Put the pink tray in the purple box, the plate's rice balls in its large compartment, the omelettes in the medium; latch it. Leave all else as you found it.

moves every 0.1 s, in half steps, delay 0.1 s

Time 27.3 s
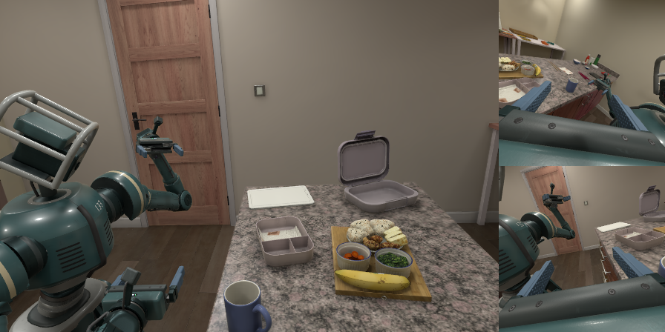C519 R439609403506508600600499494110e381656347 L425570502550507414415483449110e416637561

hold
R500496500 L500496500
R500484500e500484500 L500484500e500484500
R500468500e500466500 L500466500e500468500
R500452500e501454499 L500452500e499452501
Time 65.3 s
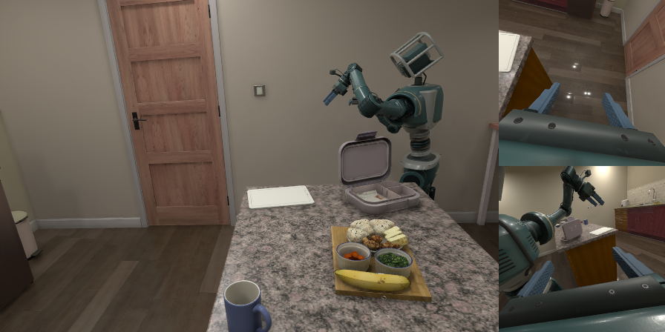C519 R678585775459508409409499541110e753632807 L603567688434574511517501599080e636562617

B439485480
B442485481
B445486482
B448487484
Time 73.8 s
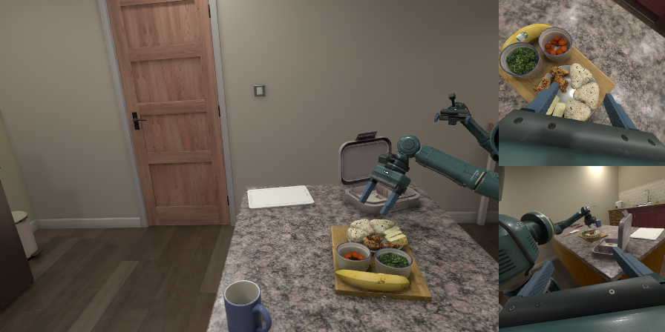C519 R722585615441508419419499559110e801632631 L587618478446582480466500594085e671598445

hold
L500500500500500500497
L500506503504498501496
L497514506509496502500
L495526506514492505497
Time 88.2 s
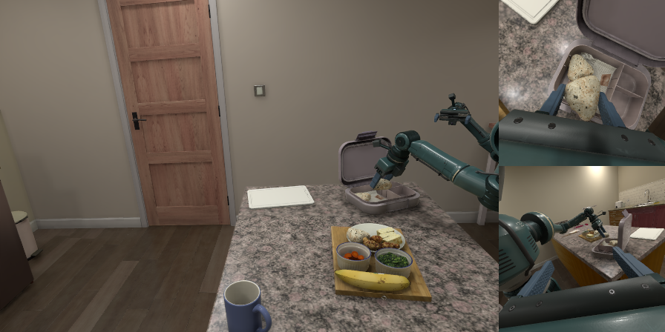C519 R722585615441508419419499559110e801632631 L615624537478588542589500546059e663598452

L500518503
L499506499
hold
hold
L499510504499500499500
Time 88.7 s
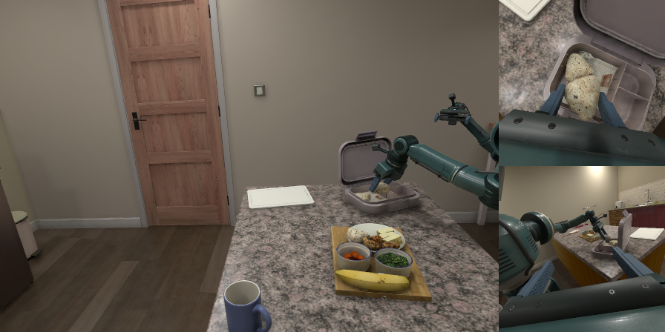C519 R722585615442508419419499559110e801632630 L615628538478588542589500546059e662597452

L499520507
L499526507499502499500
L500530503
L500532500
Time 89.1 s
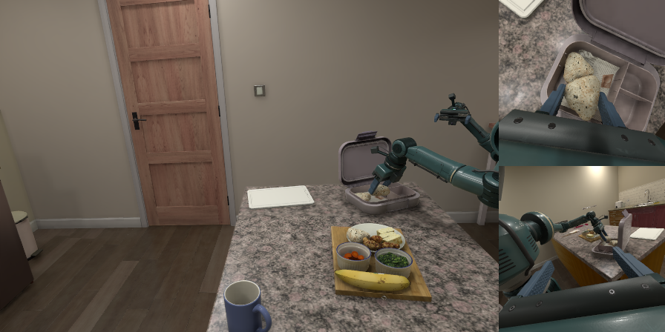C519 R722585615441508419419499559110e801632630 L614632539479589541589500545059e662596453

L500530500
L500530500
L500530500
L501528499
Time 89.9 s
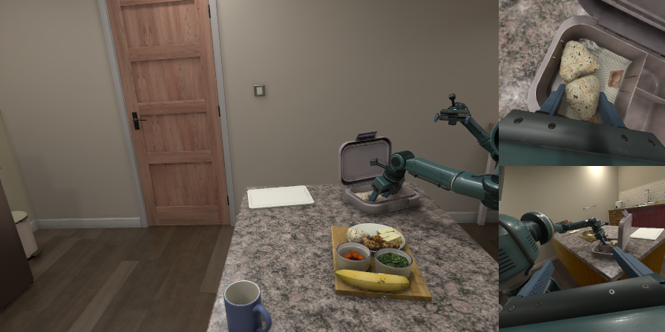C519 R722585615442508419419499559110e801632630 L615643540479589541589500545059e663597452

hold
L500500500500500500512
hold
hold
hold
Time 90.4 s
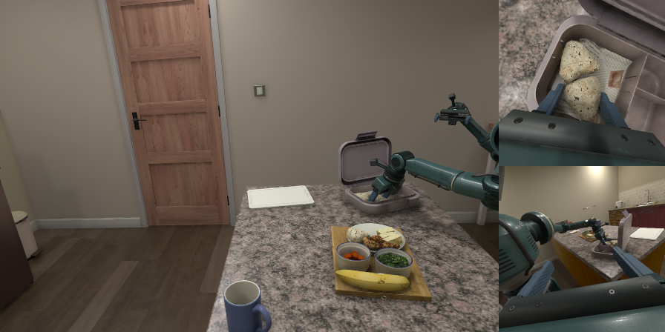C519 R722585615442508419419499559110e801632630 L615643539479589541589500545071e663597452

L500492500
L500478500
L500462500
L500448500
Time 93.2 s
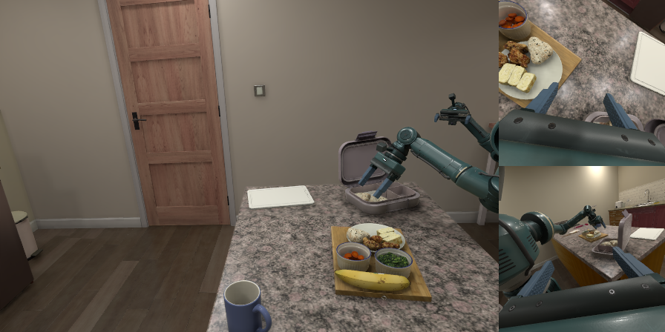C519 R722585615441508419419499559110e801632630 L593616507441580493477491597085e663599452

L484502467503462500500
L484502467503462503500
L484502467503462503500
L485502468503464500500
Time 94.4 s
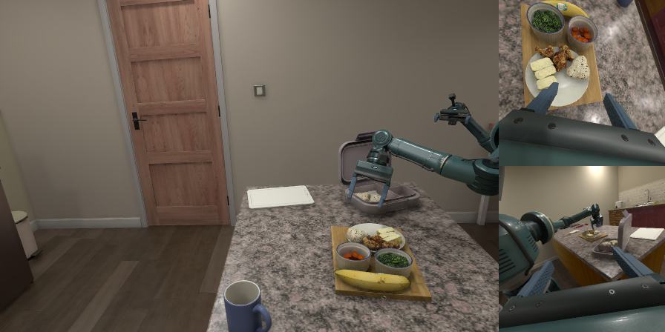C519 R722585615441508419419499559110e801632630 L584619487462582457413485548085e655587457

L486506471504464501500
L486506471504464501500
L487506472504464501500
L490506475503468500500
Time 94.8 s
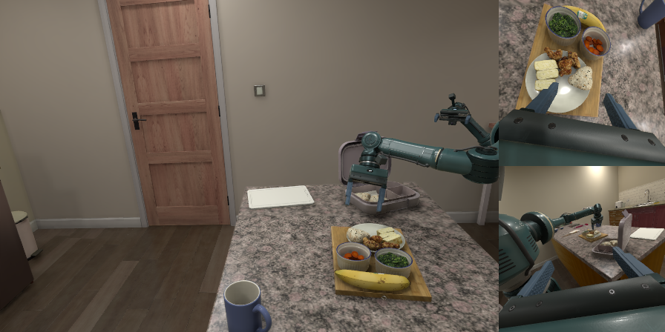C519 R722585615441508419419499559110e801632630 L580620480476583451403484519085e652577461

L490504481501474501500
L494502486501482501500
L495502493501490501500
hold
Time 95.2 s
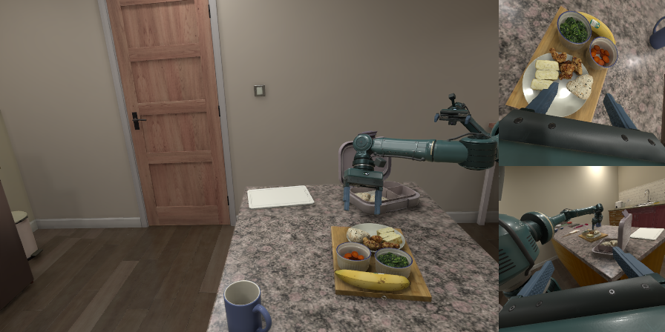C519 R722585615441508419419499559110e801632630 L579621476484584448401483503085e650572464

L500500500
hold
hold
L500512497503500500497
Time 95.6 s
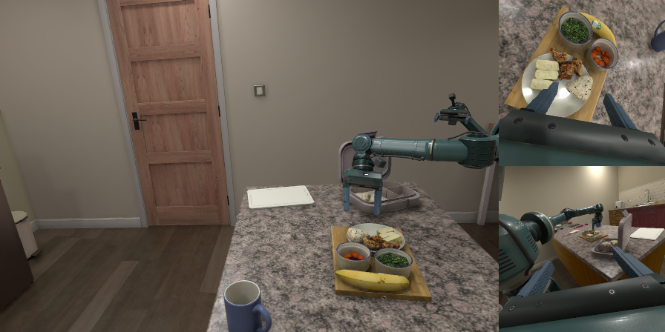C519 R722585615442508419419499559110e801632630 L579621476485584448401483501085e650571464

L500524492506500500496
L499538486506502500500
L498544485504502501497
L497542489503502500500
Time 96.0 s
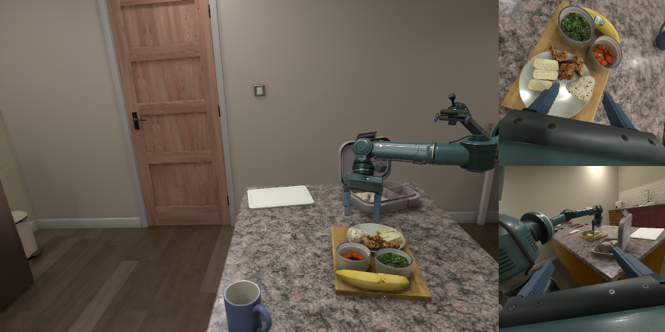C519 R722585615442508419419499559110e801632630 L578627474484586451401483501078e651575462

L494538495
L493532496
L493532496
L494530497
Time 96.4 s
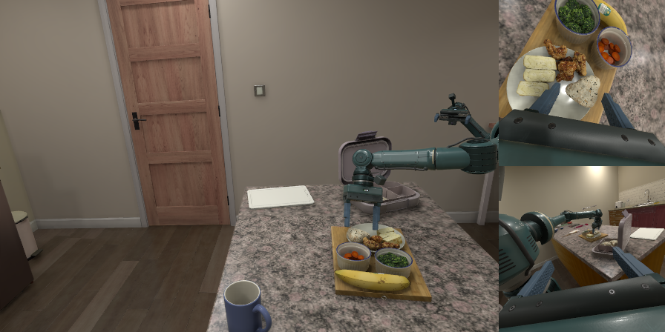C519 R722585615441508419419499559110e801632630 L577635473484586452401483502078e650574463

L496526499
L497516500
hold
L500500500
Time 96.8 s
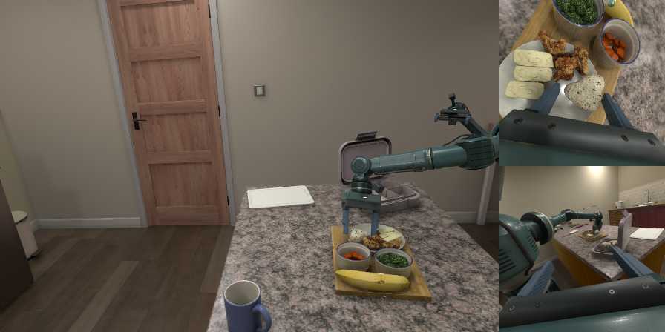C519 R722585615441508419419499559110e801632630 L577639472484586452401483502078e649572465

L500500500501500501497
L500500500501500501496
L500500500500500500500
L500498500500500500497
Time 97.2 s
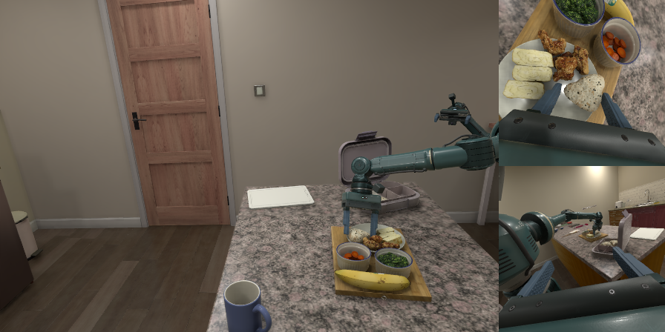C519 R722585615442508419419499559110e801632630 L577639472484586452402482501074e650573465

hold
L500500500500500500497
hold
L500500500500500500497
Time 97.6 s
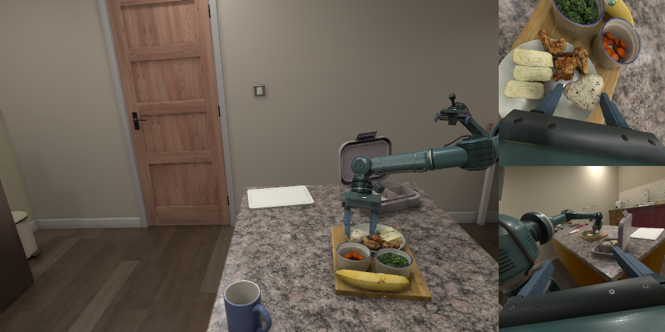C519 R722585615442508419419499559110e801632630 L577639472484586452402483501068e650573464

hold
L500500500500500500497
hold
L500500500500500500497
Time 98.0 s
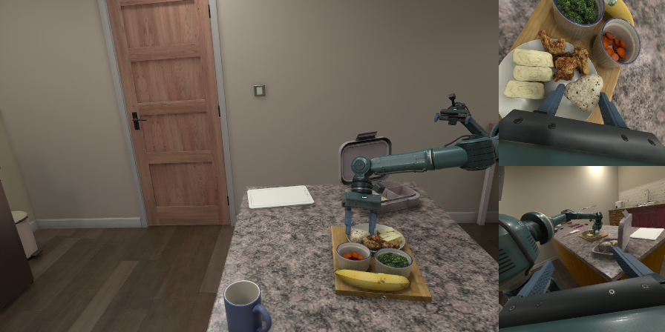C519 R722585615442508419419499559110e801632630 L577639472484586452402483501063e650573465

hold
hold
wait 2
L500488500
L500472500
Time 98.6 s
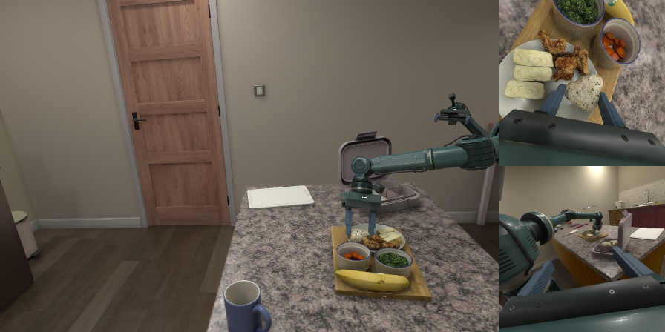C519 R722585615442508419419499559110e801632630 L577639472484586452402483501061e650573464

L501450499
L503436500
L506430508499504499500
L511432518496508499500
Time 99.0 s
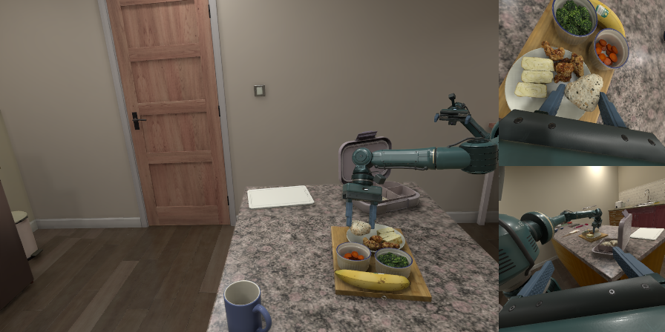C519 R722585615442508419419499559110e801632630 L577628472484587453402482502061e651575462

L520444537493516499500
L530458554491526498500
L536472567489532498500
L541482574489534498500
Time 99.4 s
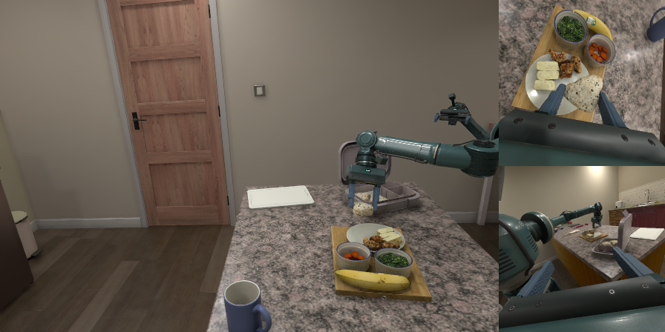C519 R722585615442508419419499559110e801632630 L581618480479585452402484514061e652577461

L543488578490536496500
L541490580490536496500
L541494583493536496500e491472513
L543496584494536495500e489472515
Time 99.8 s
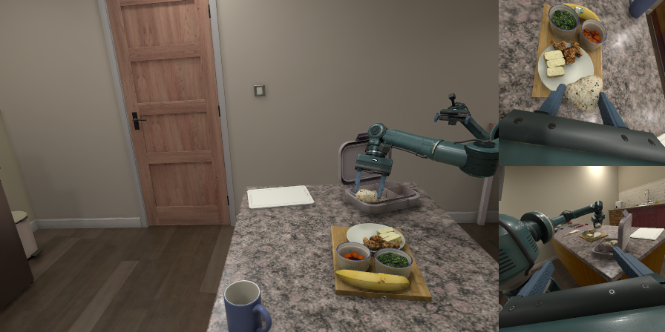C519 R722585615442508419419499559110e801632631 L590614497466581452410488543061e651574462

L542498586496538496500e490466520
L540500587496538496500e489456525
L542504586497538495500
L543506587498538493500
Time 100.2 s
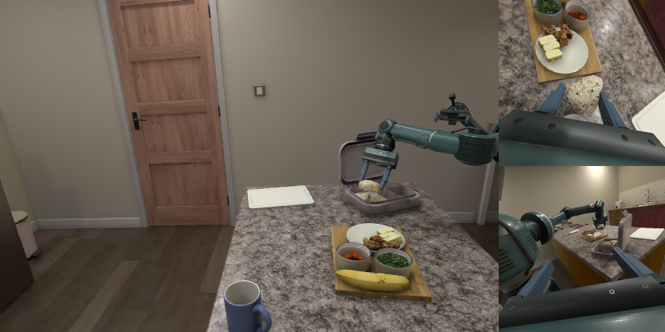C519 R722585615442508419419499559110e801632630 L599614515456580460425492566061e649565468

L544508585500536492500
L546510584501536490500
L546512584502536489500
L547516582502536489500
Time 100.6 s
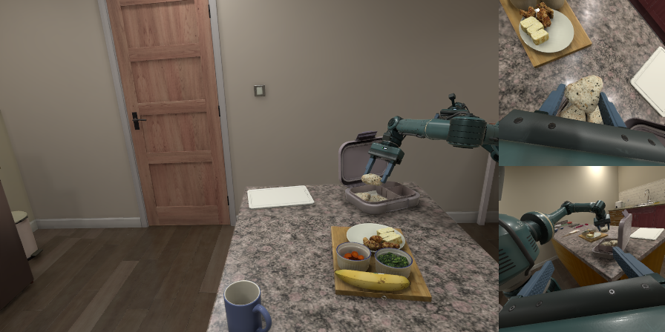C519 R722585615442508419419499559110e801632630 L608615530452582470442496581061e647558474

L548520578501536487500
L547522574501534487500
L537530563501528490500e491490543
L527538551502520491500
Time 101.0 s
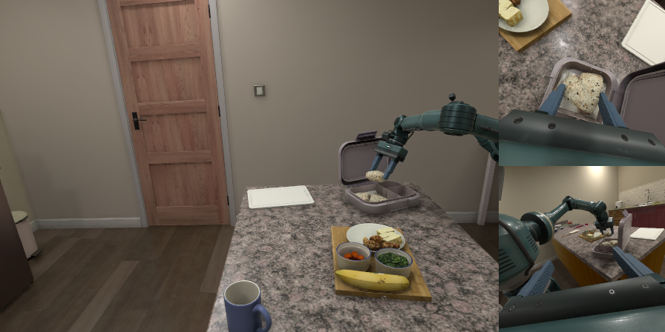C519 R722585615442508419419499559110e801632630 L618619546453587482464500593061e645552484

L515538532503512494500
L504530517
L499518504
hold
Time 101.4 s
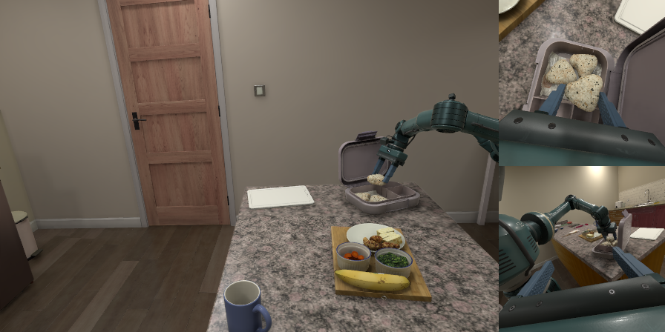C519 R722585615442508419419499559110e801632631 L622626554455588488473500596061e644552490

L500500500
hold
L500502500
L500510497
L503520494499502501500
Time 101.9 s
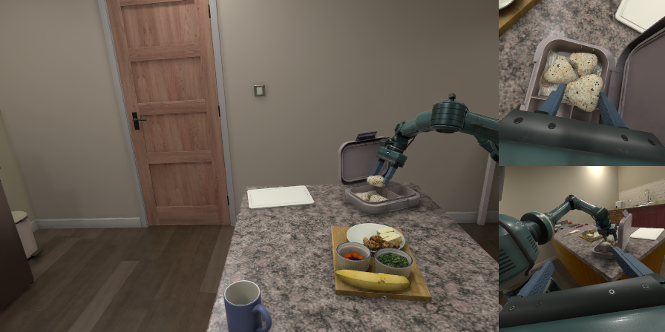C519 R722585615442508419419499559110e801632631 L622627554455589488473500596061e644552491

L503528494
L501532499
L500532500
L500532500
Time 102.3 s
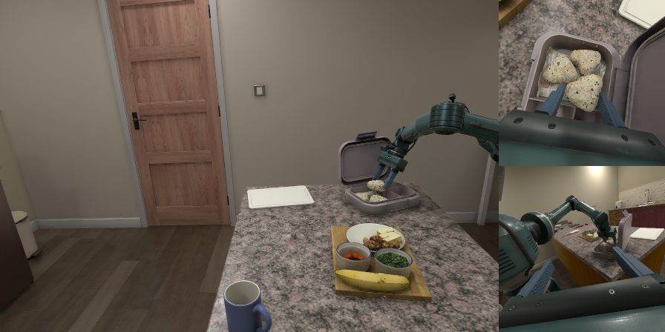C519 R722585615442508419419499559110e801632631 L622633553454588488474500597061e643553492

L500532500e498494520
L500530500e498492520
L500526500500500500497e498498514
L501526499500500500509
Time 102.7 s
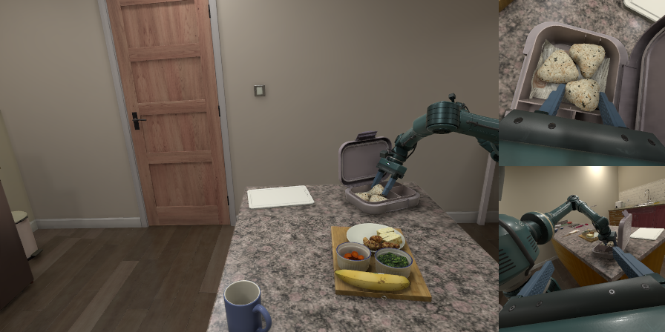C519 R722585615441508419419499559110e801632630 L622639553454588488474500597060e642553495

L500516500500500500497
L500508500500500500509
L501504499499500499497
hold
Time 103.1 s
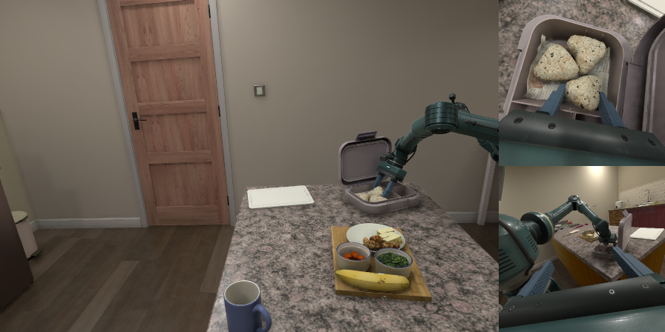C519 R722585615442508419419499559110e801632630 L622642553454588488474500596060e642554497

hold
L499504499501500499500
hold
hold
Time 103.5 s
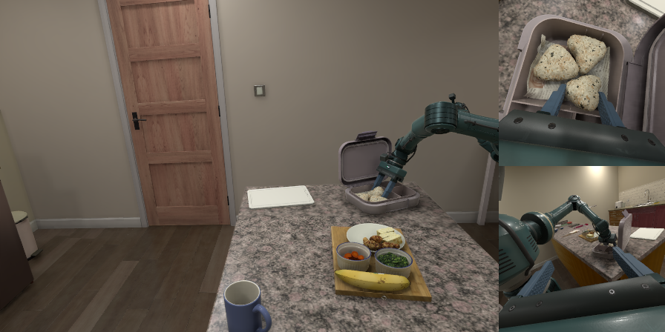C519 R722585615442508419419499559110e801632630 L622642553454588488474499596057e642554497

hold
L501502499499500499516
hold
hold
hold
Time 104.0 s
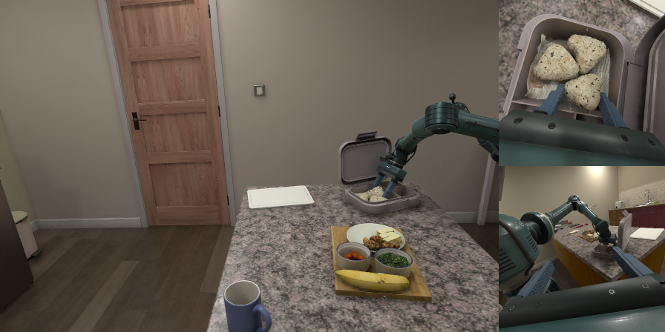C519 R722585615442508419419499559110e801632631 L622642553454588488474500597071e642554497

L500498500
L500486500
L500472500
L500454500
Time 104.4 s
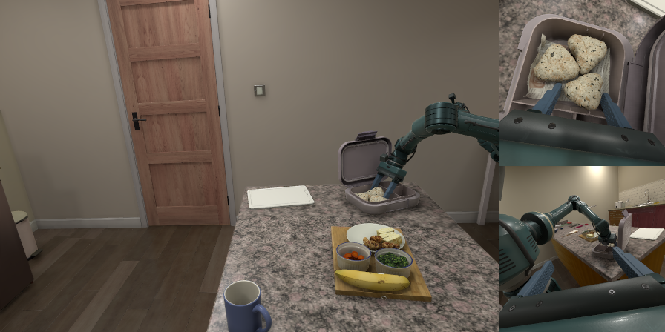C519 R722585615442508419419499559110e801632631 L622641553454588488474500597073e642553496

L499440499
L498428493499498501500
L493422483499492501500
L478434464496482504500
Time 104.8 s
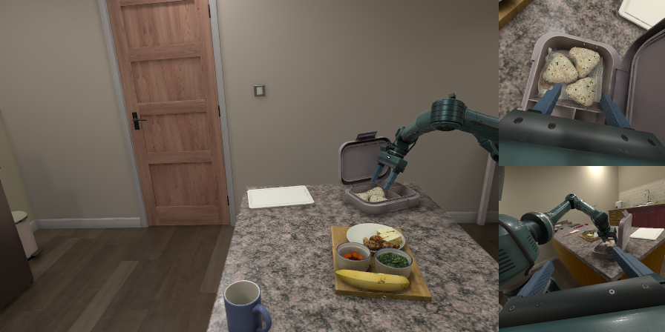C519 R722585615442508419419499559110e801632631 L622628552454588487473500596073e645549490

L460454446492470506500
L450472436491464508500e503508479
L447482436491464508500
L446486438493464507500
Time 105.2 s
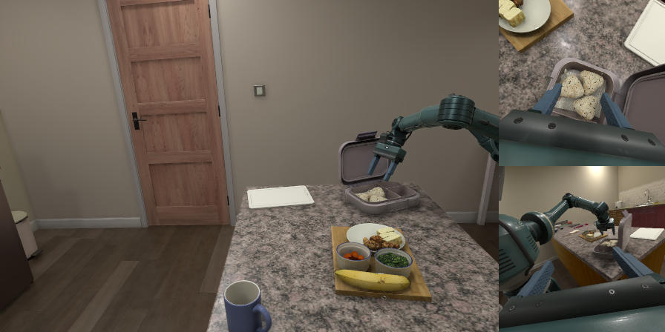C519 R722585615442508419419499559110e801632631 L613619541455585473454503589073e646550485

L443486441492462506497
L439490442493462505500
L433492446495464503496
L429494447494464500500
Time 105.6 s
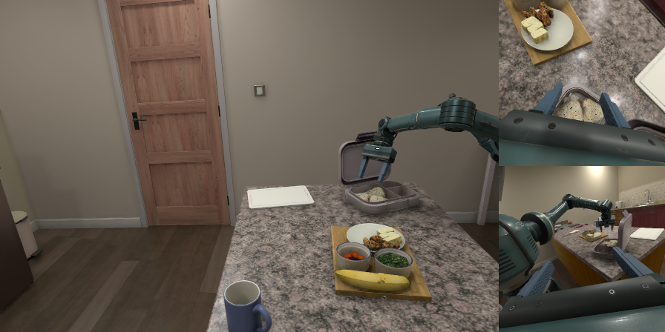C519 R722585615441508419419499559110e801632631 L601617529461582458432505573068e646550485

L426496450496464499497
L433498448499462499500
L443502444500462497497
L463504437503464497500e490520505
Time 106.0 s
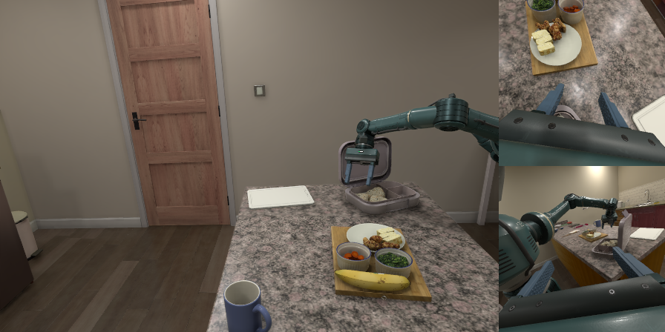C519 R722585615441508419419499559110e801632631 L588616520473581448417508555065e644550490

L482506430503464497497e495524485
L503508419504464496500
L519512413504464496500
L536512409507464495500
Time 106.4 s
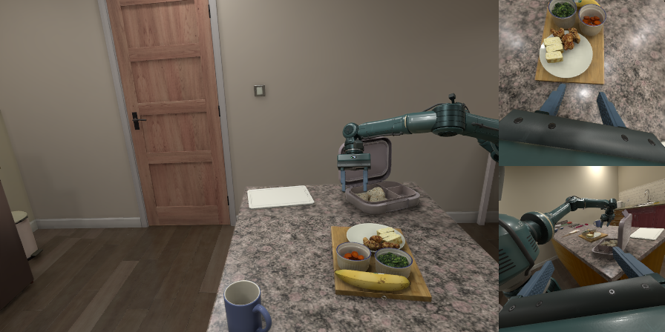C519 R722585615441508419419499559110e801632630 L583617505491583444405510531059e643554488

L546512407507464495500
L549512412507466495500
L547512424507472495500
L537510444505480497500
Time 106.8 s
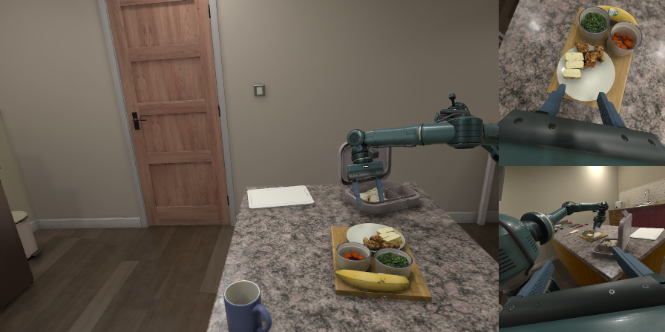C519 R722585615442508419419499559110e801632630 L592620485509586449401513504059e649565467

L522508463503486497500
L510502482
hold
hold
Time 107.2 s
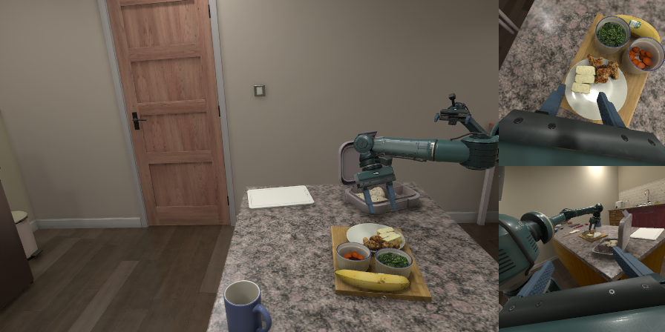C519 R722585615442508419419499559110e801632630 L596622478514587452401514496059e651572463

L500500500
L501502499
L501512496497500500500
L501524493493500499500
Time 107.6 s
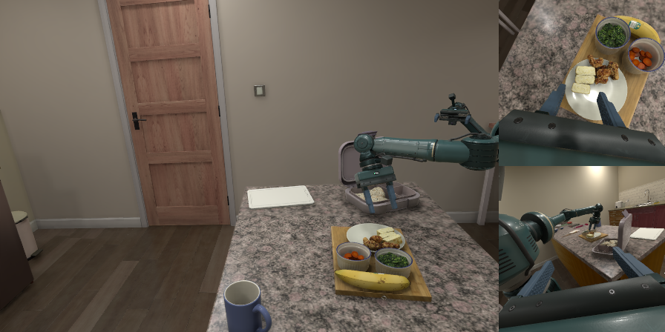C519 R722585615442508419419499559110e801632630 L597622478514586452401514496059e651572463

L502536491490498499500
L502544491489498501500
L503542494
L504538496
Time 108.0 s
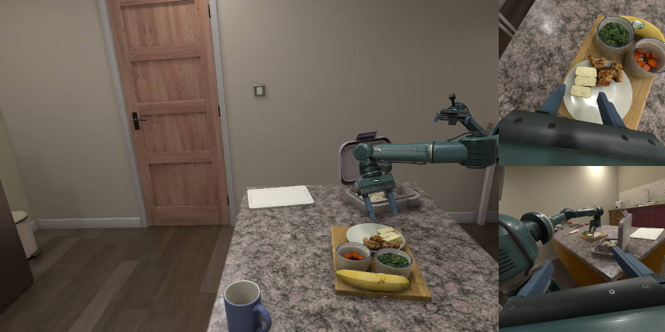C519 R722585615441508419419499559110e801632630 L597630476515583446401514494059e650571464

L504534498500500500500e499514499
L504534498e500510500
L503530497e499504501
L503526497e499500501
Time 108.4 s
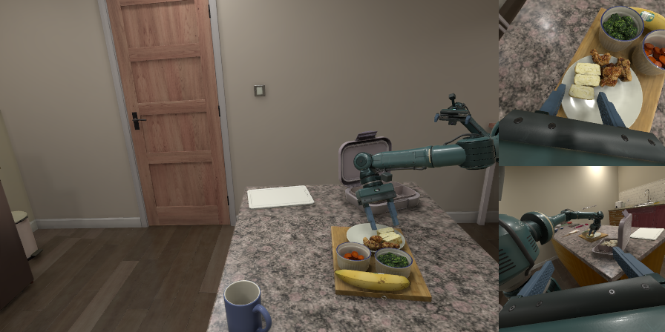C519 R722585615442508419419499559110e801632631 L598637475515582445401514494059e650572465

hold
L501506499
hold
L500500500500500500483
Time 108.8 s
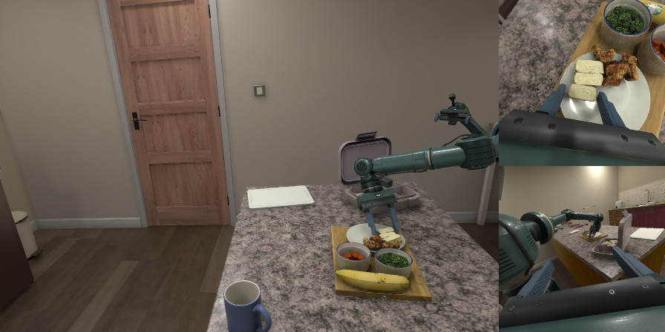C519 R722585615442508419419499559110e801632630 L599639475515582446401514494059e650573465

hold
hold
hold
hold
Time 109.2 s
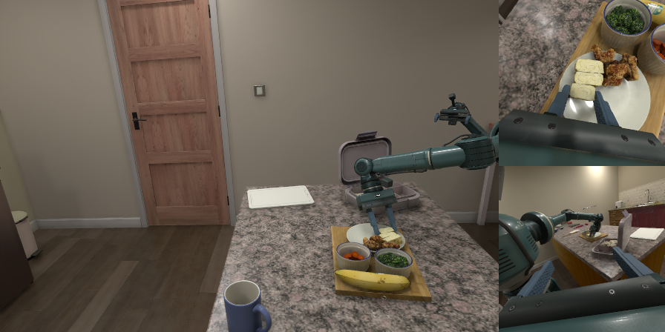C519 R722585615442508419419499559110e801632630 L599639475515582445401514494043e649572465

hold
hold
hold
L500486500
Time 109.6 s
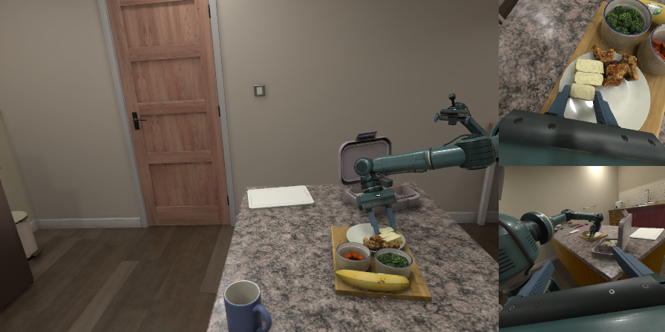C519 R722585615442508419419499559110e801632630 L599639475515582445401514494043e649572465

L500470500
L501448501
L501434501
L498428511500504500500
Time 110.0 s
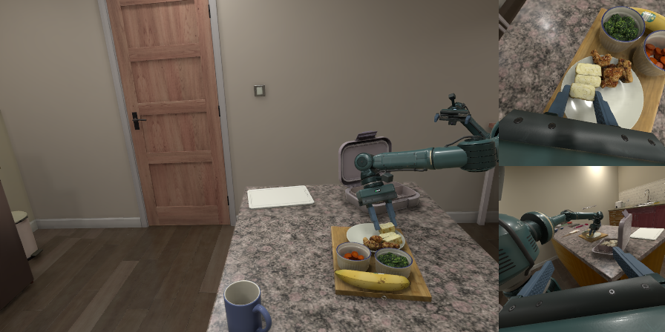C519 R722585615442508419419499559110e801632630 L598632475515583446401514494043e651575462

L493432526499510501500
L483446555497520503500
L475462579497528503500
L471476598496534502500
